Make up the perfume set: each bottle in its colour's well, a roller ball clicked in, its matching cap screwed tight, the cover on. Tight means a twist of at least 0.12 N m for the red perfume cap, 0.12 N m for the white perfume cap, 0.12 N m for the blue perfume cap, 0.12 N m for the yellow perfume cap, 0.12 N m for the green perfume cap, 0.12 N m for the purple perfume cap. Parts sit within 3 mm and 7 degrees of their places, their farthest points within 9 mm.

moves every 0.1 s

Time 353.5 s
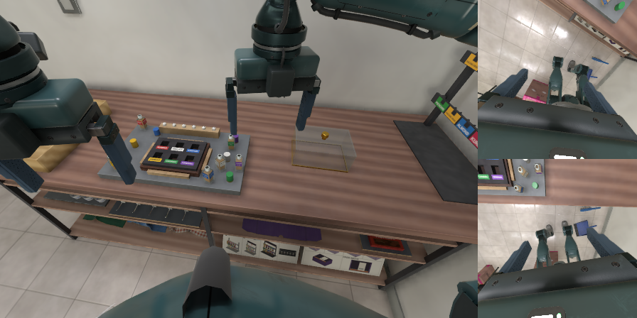C545 R514556328500600500599500511110e586513310 L449553295500600501599500511110e380516270

hold
B501501499
B503504498
B507509496
B510514493
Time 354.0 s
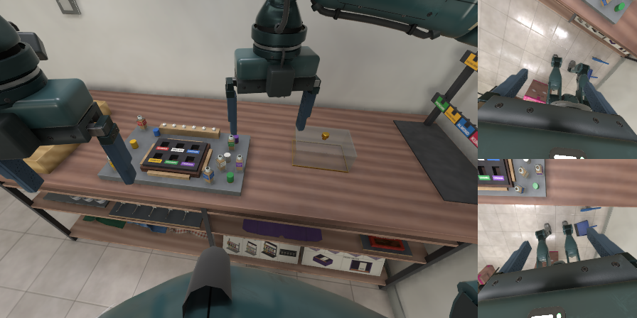C545 R514556328500600500599500510110e585513311 L448553295500600501599500511110e379516271

B514518491
B517522489
B519526487
B522529485
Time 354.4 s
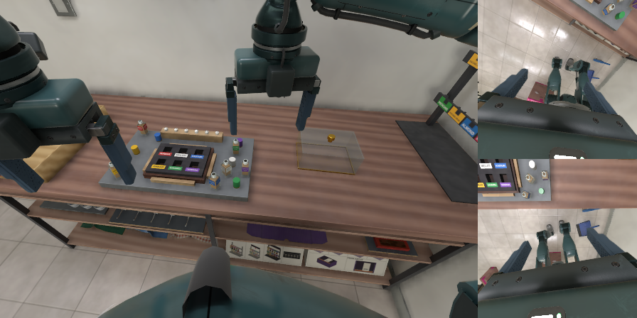C545 R512558328500600500599500510110e584515311 L447555296500600501599500510110e378518271

B524532483
B526534482
B528536481
B529538481
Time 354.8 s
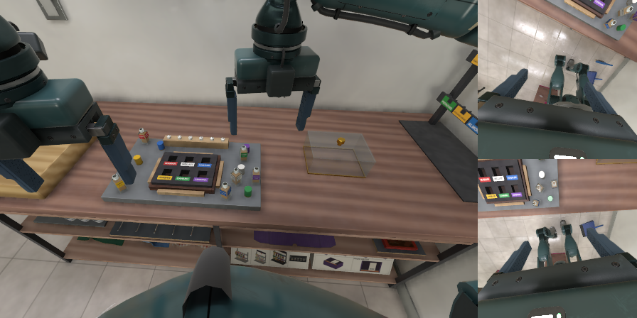C545 R508559332500600500600500508110e580517313 L442557301500600501600500508110e373519278

B530539480
B530539480
B530538480
B529538480
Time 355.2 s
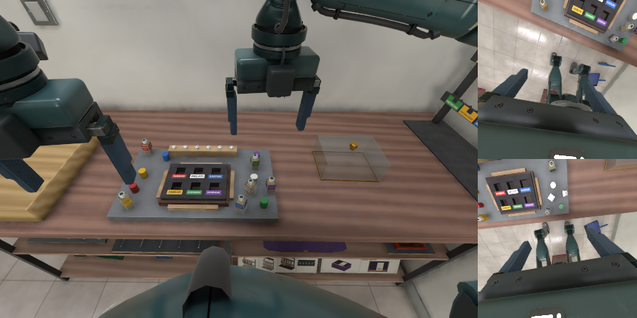C545 R512557327500600500600500510110e584515309 L447555295500600500599500510110e378517271

B528537480
B527535482
B526533483
B523530484
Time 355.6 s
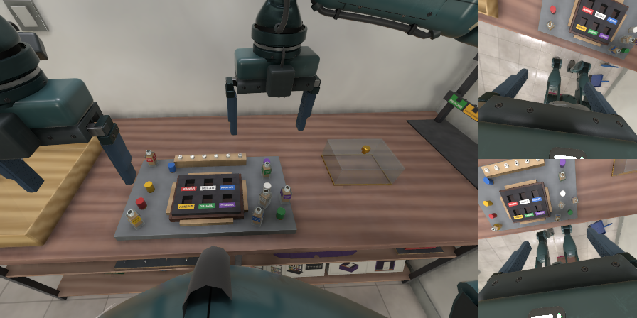C544 R516560328500600500599500510110e587517311 L450557295500600500599500511110e382520270

B521527486
B518524488
B515520490
B511516492
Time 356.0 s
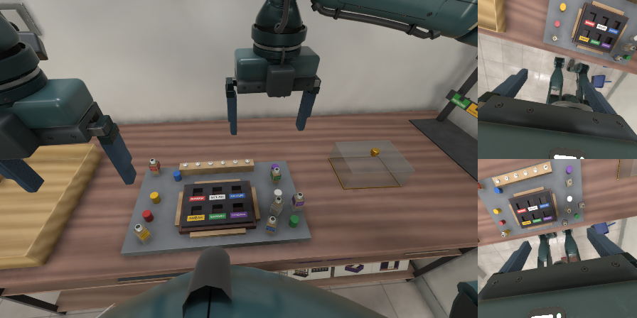C545 R511556330501600500599499511110e583514313 L446554297500600500599500511110e378516272

B508511494
B505507496
hold
hold
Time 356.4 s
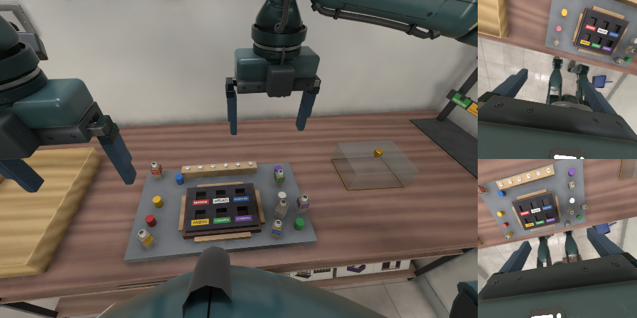C546 R518557329501600500599499510110e590514311 L453554296500600500599500511110e385517271

hold
hold
hold
R500501500 L500501500
R500506500e500506500 L500506500e500506500
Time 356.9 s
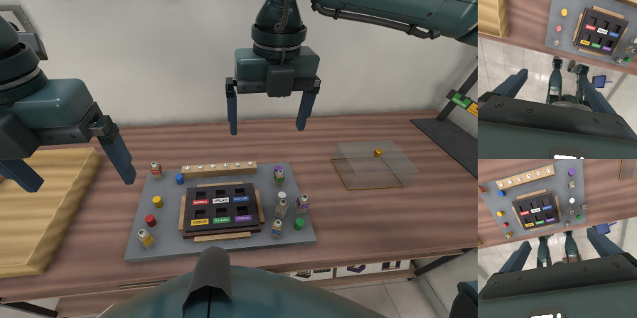C545 R518557328500600500599500511110e590514311 L453554296500600501599500511110e385517271

R500514500e500515500 L500514500e500515500
R500523500e500522500 L500523500e500522500
R500527500e500525500 L500527500e499525500
R500528500e501526501 L500528500e499526500
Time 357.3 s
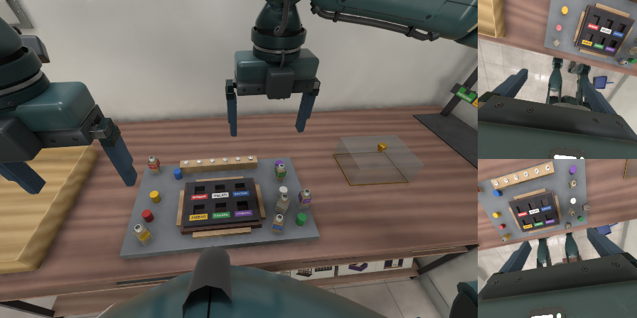C547 R510558321500600500599500510110e581515303 L444555289500600500599500510110e376517264

R500524500e500523500 L500524500e500523500
R500520500e500521500 L500520500e500521500
R500514500e499518499 L500514500e501518500
hold
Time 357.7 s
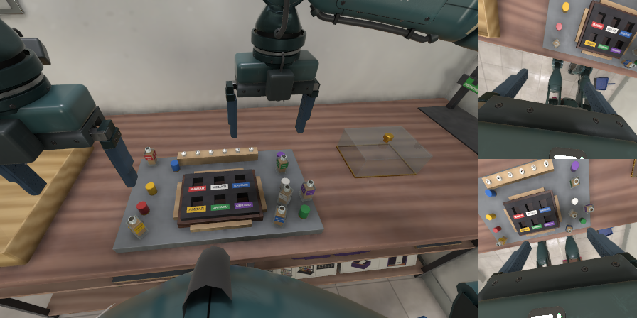C545 R513560327500600500599500511110e585517311 L448557294500600500599500511110e379519269

hold
hold
hold
hold
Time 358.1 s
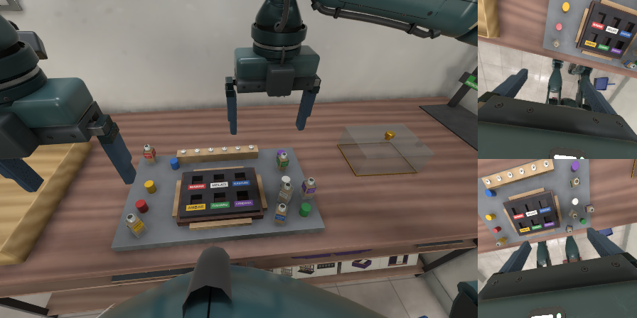C545 R516560330500600500599500513110e588517314 L452557296500600501599500513110e384520269

R510504502500500500460 L497511506500507500460
R521507504500500500460 L495521512500514500460
R531509507500500500460 L494529516500518500460
R537510508500500500460 L494530516500519500460
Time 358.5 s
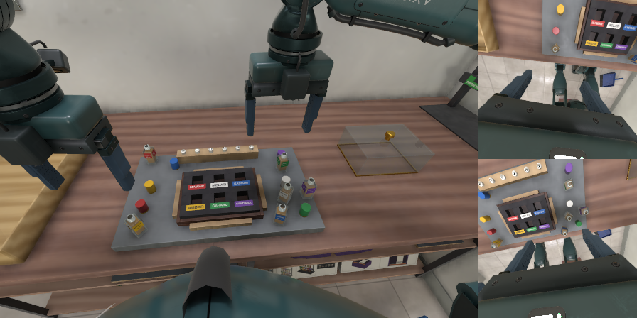C545 R523562331500600500599500513089e595520312 L450565300500600500600500497090e383525270

R542512509500500500460 L494532514500519500460
R545514510500500500460 L495533512500520500460
R546514510500500500463e532511479 L496534509500520500466e497514499
R545515509 L497534507500520500500
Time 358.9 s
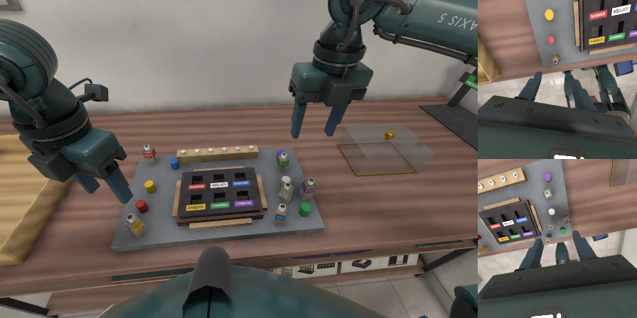C545 R542568336500600500599500513053e609526304 L447578305500600500595500469054e382532271

R540519508 L498534505500519500500
R534523508 L499534504500518500500
R525526506 L499530503501514499500
R516526504 L499524501501510499500
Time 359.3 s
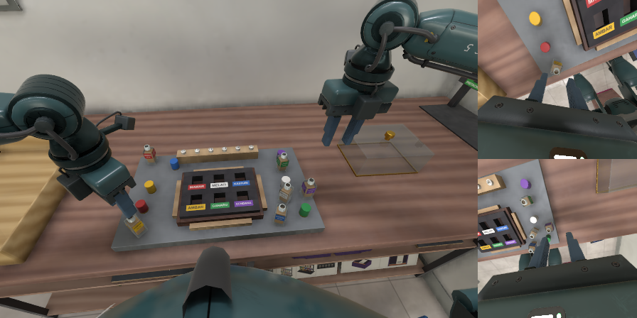C545 R556577339500600500599500513034e618531297 L447592307500600500584500446038e381538271

R508524501500501500500 L500514500500505500500
R504520500 L500505500
R502512500
hold
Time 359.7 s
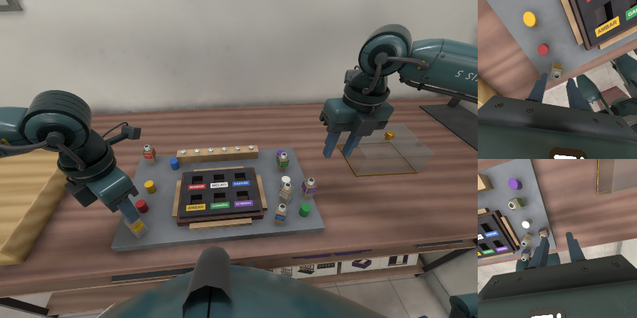C545 R558585339500600500599500512034e619535296 L447596307500600500582500442038e381540271

hold
L500509500500501500500
L499519500
L499524500500501500500
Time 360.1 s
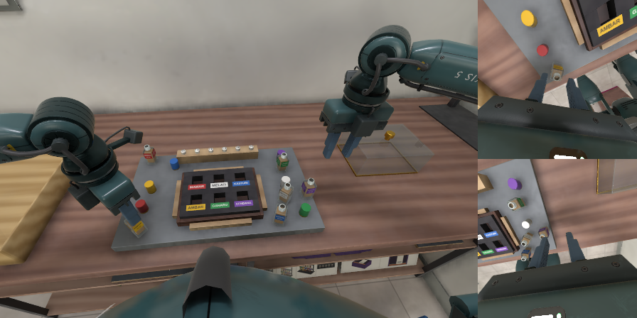C545 R558585339500600500599500512034e619535296 L446600307500600500581500442038e381542271

L499522500
L500518500
L500514500
L501508500
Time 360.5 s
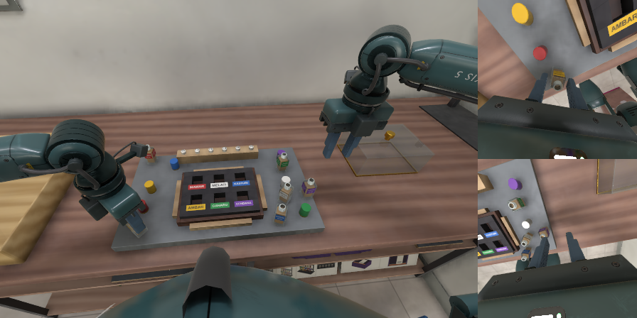C545 R558585339500600500599500512034e619535296 L446607307500600500581500441038e381545271

hold
L500500500
hold
L500500500500500500462
L500500500
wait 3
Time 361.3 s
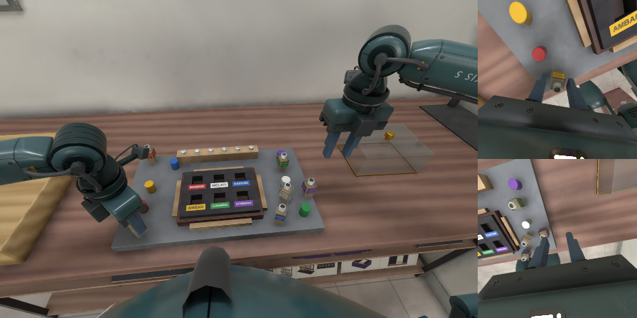C545 R558585339500600500599500512034e619535296 L446608307500600500581500441038e381545271

hold
hold
hold
L500498500
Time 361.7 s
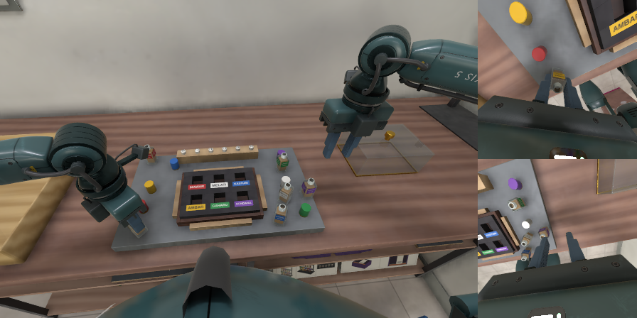C545 R558585339500600500599500512034e619535296 L446608307500600500581500441025e381545271

L501489500500498500500e500491501
L503479502500495500500
R500500500 L509475505500489500500
L516478509500484500500
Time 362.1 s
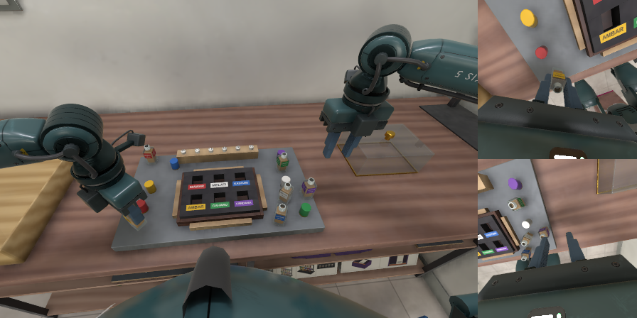C545 R558585339500600500599500512034e619535296 L449600308500600500587500451025e382541272

L522484512500482500500
L526490514500482500500
L528495515500481500500
L528498515500481500500
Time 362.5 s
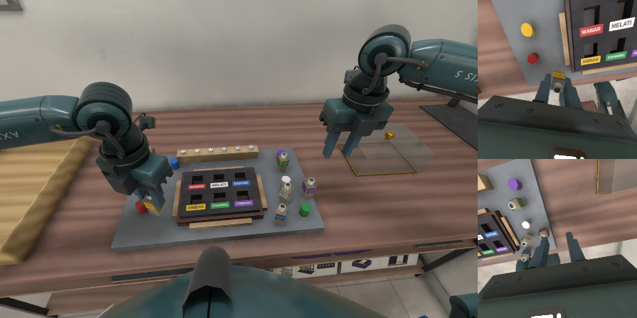C545 R558585339500600500599500512034e619535296 L459596314500600500597500475025e390540283

L529500514500482500500
L529500514500482500500
L528501515500482499500
L527502515501483499500
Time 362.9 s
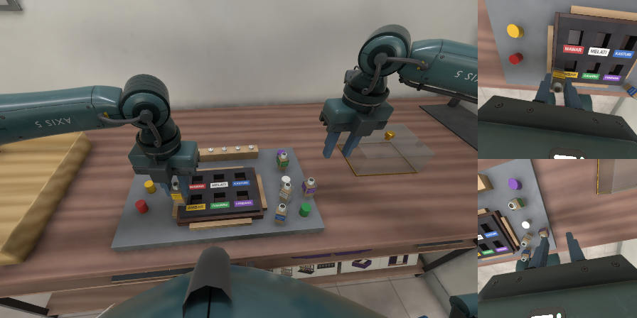C545 R558585339500600500599500512034e619535296 L471596321500600500600500501025e400540292

L522505512501487500500
L516507508500492500500
L508506504
L503503501500499500500
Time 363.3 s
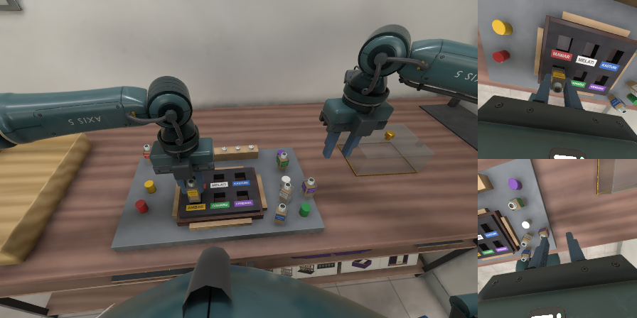C545 R558585339500600500599500512034e619535296 L477599324500600500599500511025e407541297

hold
hold
hold
L500501501
L500502501501499501500
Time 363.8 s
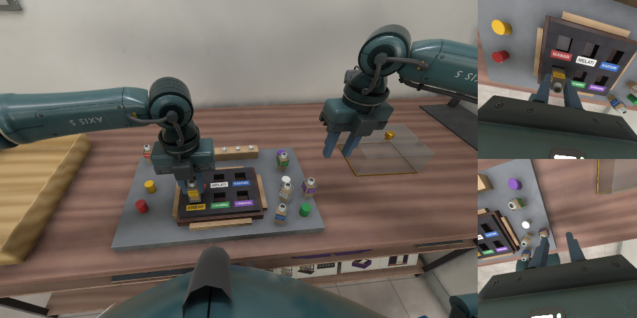C545 R558585339500600500599500512034e619535296 L477599324500600500599500512025e407541297

L500504501
L500505500
L500506500
L500506500
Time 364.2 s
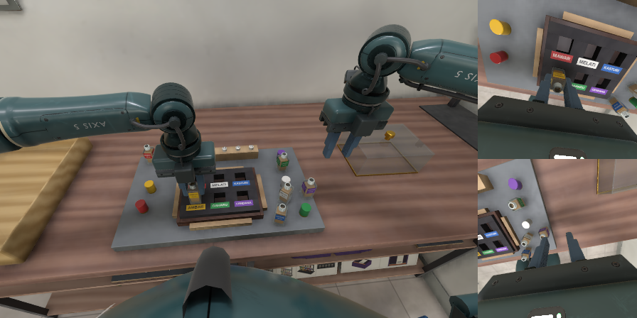C545 R558585339500600500599500512034e619535296 L477601324499600501599501512025e407542297

L501506500
L501506500
L500506500
L500506500
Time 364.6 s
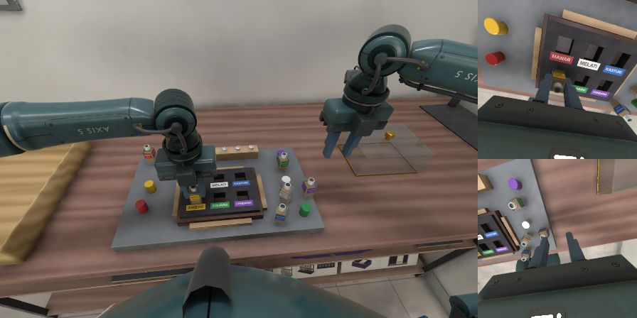C545 R558585339500600500599500512034e619535296 L477604324499600501599501512025e408543297

L500506500
L500506500
L500505500
hold
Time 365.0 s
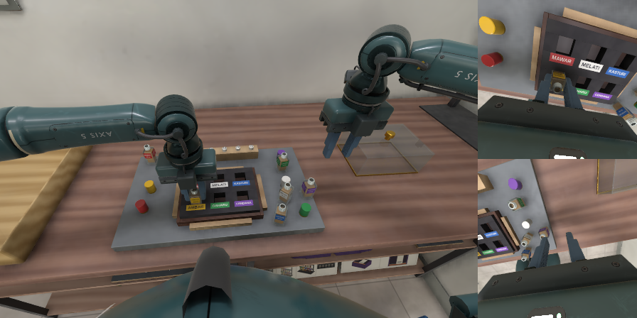C545 R558585339500600500599500512034e619535296 L477606324499600501599501512025e408545297

L500501500
hold
hold
L500501500500500500513
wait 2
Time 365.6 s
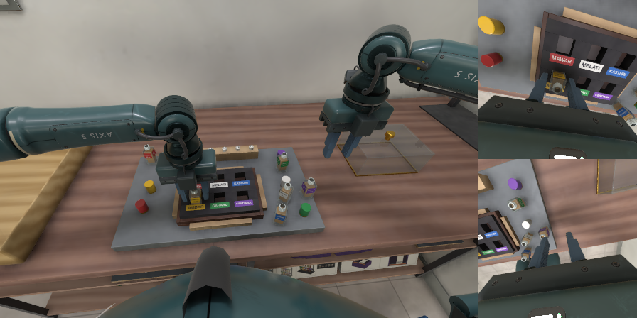C545 R558585339500600500599500512034e619535296 L477606324499600501599501512038e408545297

hold
L500496500
L500485500e499489500
L498473502
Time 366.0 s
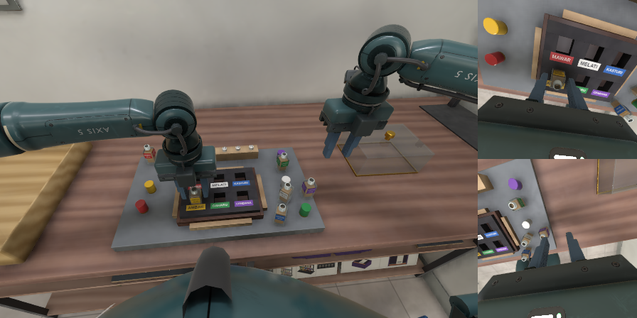C545 R558585339500600500599500512034e619535296 L477602324499600501599501512038e408543297

L494464506500501500500
L486464513500502500500
L475476525500503500500
L466490534500503500500
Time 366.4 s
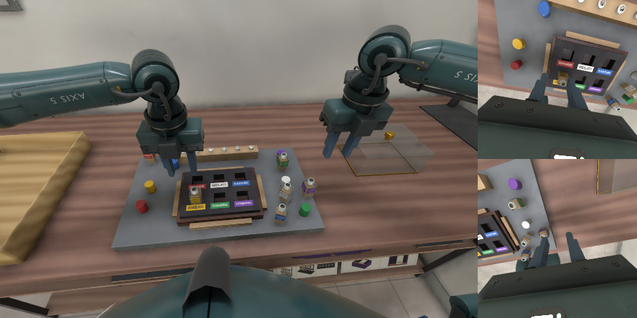C545 R558585339500600500599500512034e619535296 L469590331499600501600501509038e404537295

L461498539500503500500
L461500539500503500500
L461501539500503500500
L462501538
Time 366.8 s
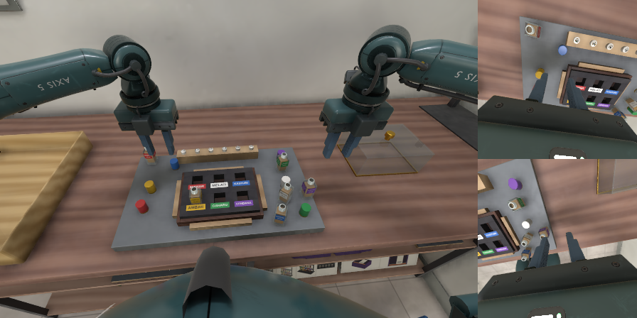C545 R558585339500600500599500512034e619535296 L453590347500600500600500505038e401538293

L463501537501502501500
L466502534501503501500
L472508529
L479515522500502500500
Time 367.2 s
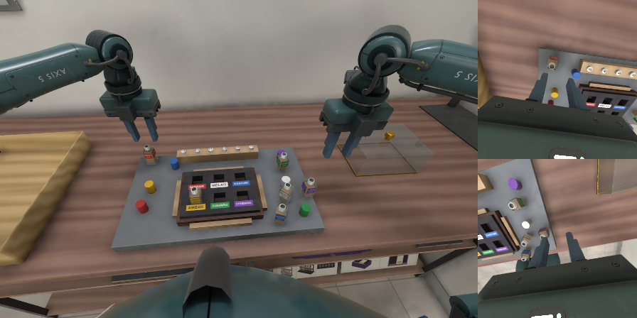C545 R558585339500600500599500512034e619535296 L439592359499600501600501502038e402539294

L488520512
L495519505
L499511501
hold
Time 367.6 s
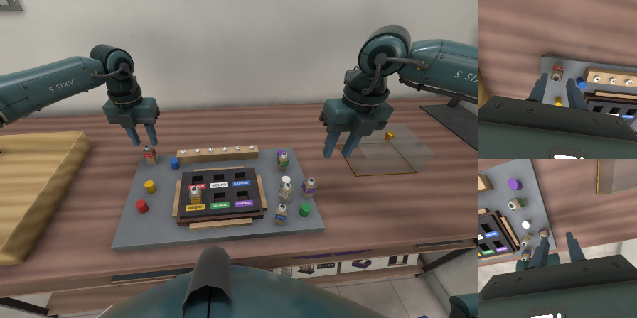C545 R558585339500600500599500512034e619535296 L437598361499600501600501501038e403542294

hold
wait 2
L499507499
L498514499
L498519499
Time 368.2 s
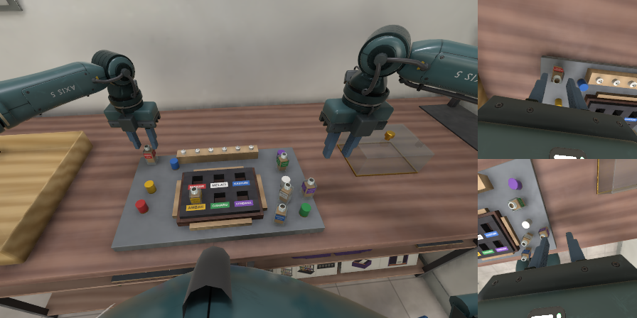C545 R558585339500600500599500512034e619535296 L436601361499600501600501501038e403543294

L499517500
L500514500
L501511499
L500507499
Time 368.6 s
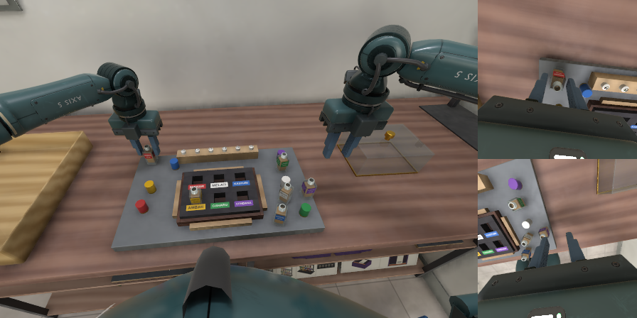C545 R558585339500600500599500512034e619535296 L436607361499600501600501501038e403546294

hold
hold
hold
L500500500500500500462
hold
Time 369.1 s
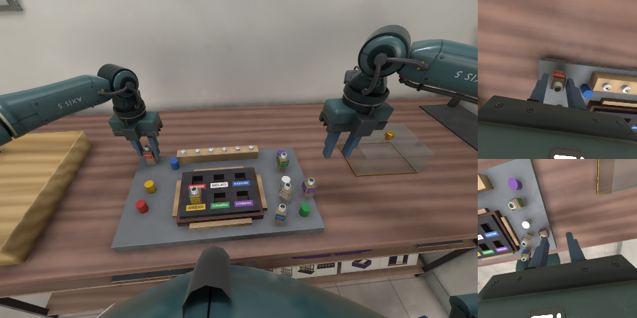C545 R558585339500600500599500512034e619535296 L436608361499600501600501501030e403546294

hold
hold
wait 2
L501493500500499500500
L503481499
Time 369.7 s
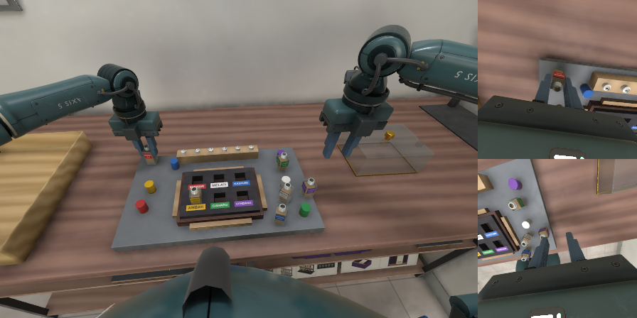C545 R558585339500600500599500512034e619535296 L436607361499600501600501502025e403546294

L511473494500499500500
L524473485500498500500e499485500
L537480477500497500500e502488501
L545490472500496500500e505491503
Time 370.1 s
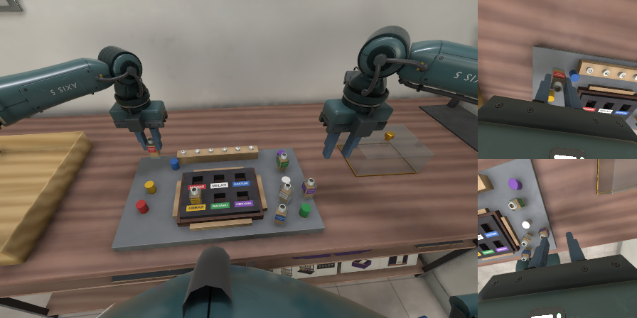C545 R558585339500600500599500512034e619535296 L445597356499600501600501505025e403541294

L547498470499496500500e508497505
L546499471499496500500
L543499474500497500500
L538501477500497500500
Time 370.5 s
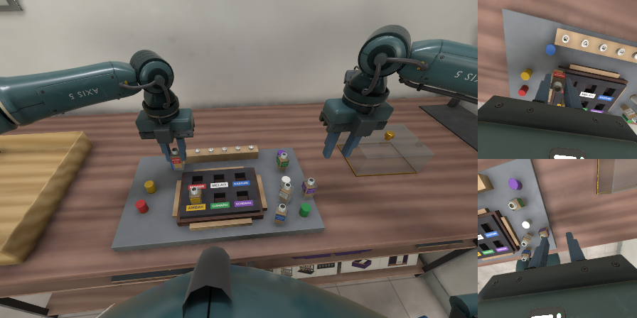C545 R558585339500600500599500512034e619535296 L465596345499600501599501510025e407540297

L531504481
L523507486
L514507491500499499500
hold
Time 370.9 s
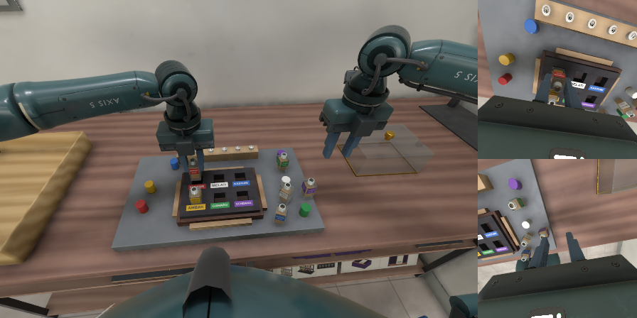C545 R558585339500600500599500512034e619535296 L475598339499600501599501512025e411541299

hold
hold
L500501500
L500502500
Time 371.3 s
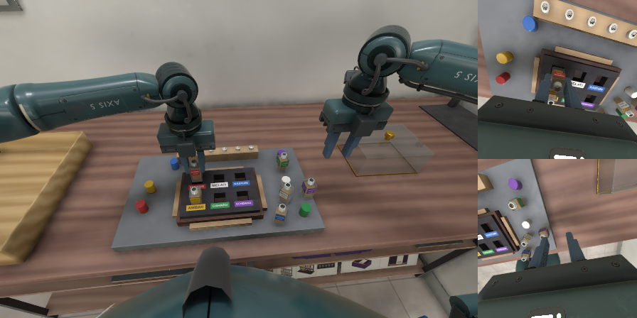C545 R558585339500600500599500512034e619535296 L475599339499600501599500513025e411541299

L500504500
L500505500
L500506500
L500506500
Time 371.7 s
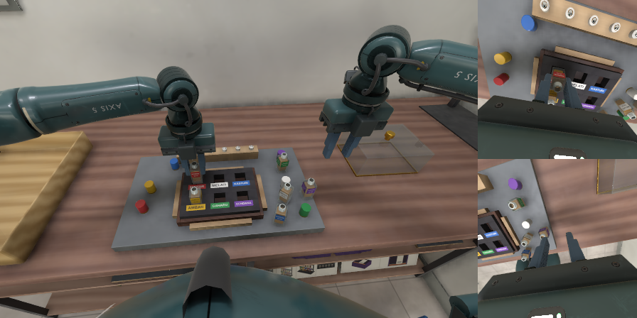C545 R558585339500600500599500512034e619535296 L475600338499600501599500513025e411542299

L500500500
hold
hold
hold
hold
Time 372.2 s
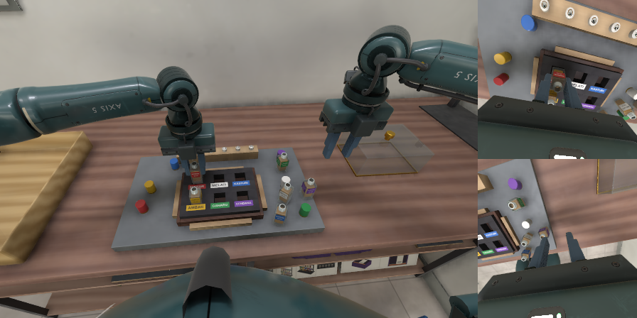C545 R558585339500600500599500512034e619535296 L475600338499600501599500513025e411542299

hold
hold
L500497500
L500495500
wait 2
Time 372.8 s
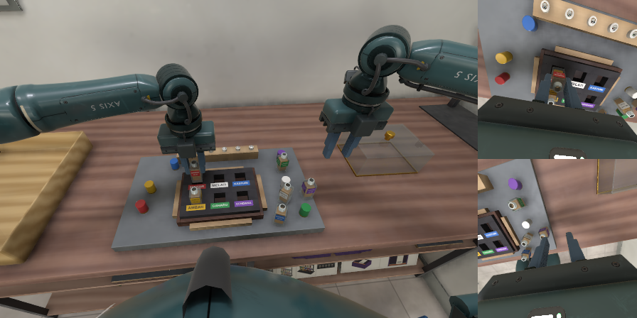C545 R558585339500600500599500512034e619535296 L475599338499600501599500513025e411541299

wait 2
L499501500
L499503500
L499505500
L499506500
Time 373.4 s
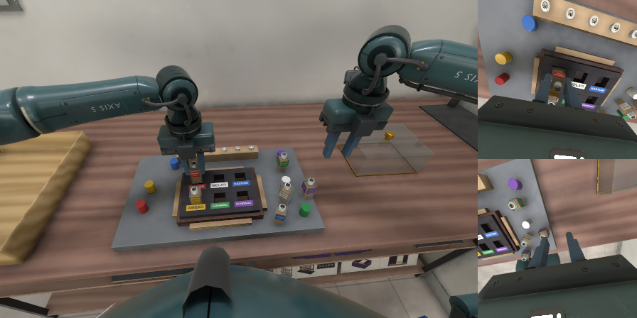C545 R558585339500600500599500512034e619535296 L475600338499600501599500513025e411542299

L500506500
L500505500
L500505500
L500506500
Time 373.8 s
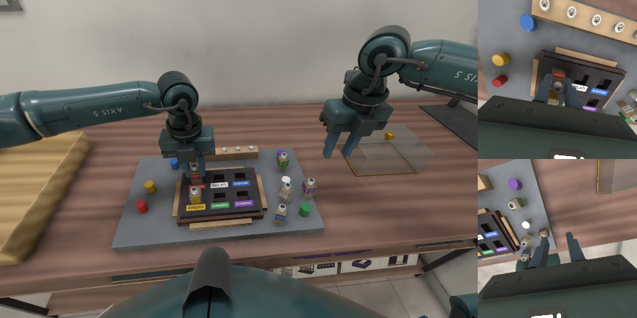C545 R558585339500600500599500512034e619535296 L475603339499600501599500513025e411543299

L500506500
L500506500
L500506500
L500505500
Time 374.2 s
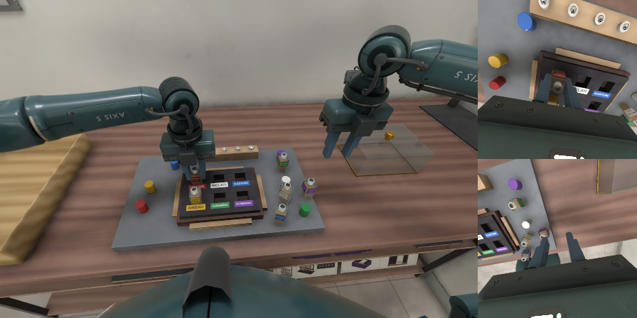C545 R558585339500600500599500512034e619535296 L475605339499600501599501513025e411544299

L500503500
hold
hold
R490504495500499500504 L500501500499501500511
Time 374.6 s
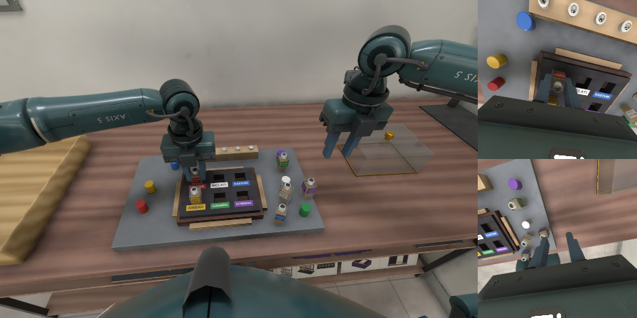C545 R558585339500600500599500512034e619535296 L475606339499600501599501513026e411545299

R480508490500497500500 L500499500
R475514487500496500500 L500489500500500500500
R476519488500496500500 L499476500
R483522491500497500500 L496465499
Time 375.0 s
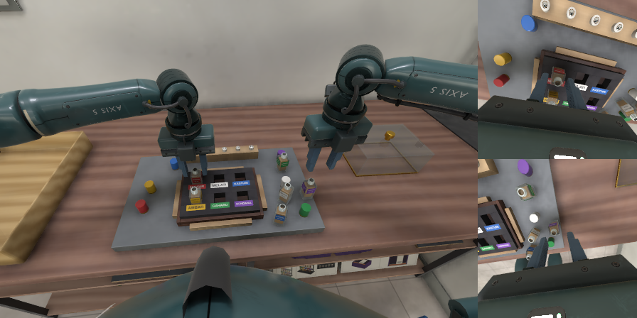C545 R549592334500600500599500517038e616536300 L474600338499600501599501512036e411543299

R490520495500498500500 L491460498
R496512497 L478462495
R499504499 L465470491
L455483488
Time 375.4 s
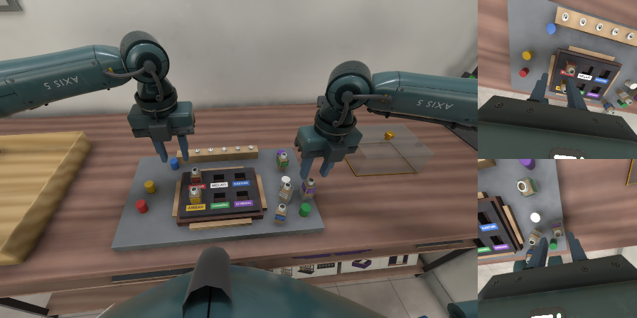C545 R547596333500600500598500518038e614538301 L464586335500600501599500512036e404536295

L451493487
L449498487
L449500487
L451500487500501501500e470499466
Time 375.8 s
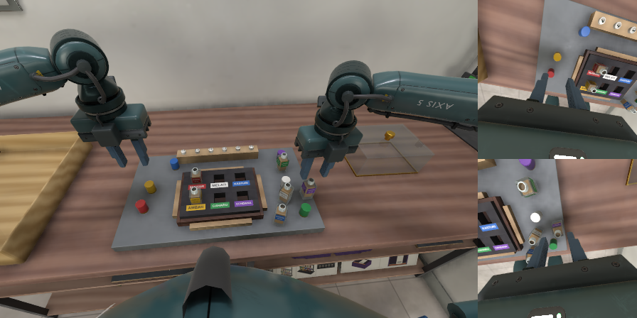C545 R547596333500600500598500518038e615538301 L443585329500600501599500512036e389536281

L454500488
R500500500 L460500490
L465500491
L472500493
